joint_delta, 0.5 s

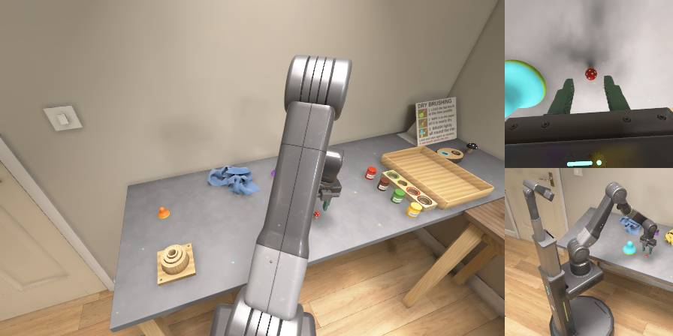R joints 14 46 89 1 46 -22, 527 -182 67, 0 1 -100, 13 -99 -1, 43. Torso joints 461. Base. Camera -82 7 715, 78 7 -62, 9 -100 0

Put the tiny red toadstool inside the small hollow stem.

R500521503493474509500 B500500500
